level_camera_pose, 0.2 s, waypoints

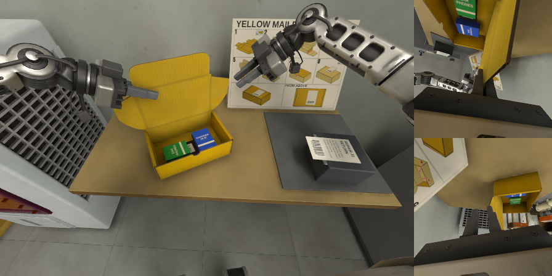R 100 281 466, -69 72 5, 18 24 -95, 20. L -139 255 361, 78 51 36, -40 -2 92, 3. Base. Head -6 50. Camera 443, 0 77 64, 100 0 0
R525570366431572505518524405020 L465564340578551536460498592003 B500500500 E500500

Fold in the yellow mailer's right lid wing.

R518570373430571506517525405020 L465564340578551536460498591000
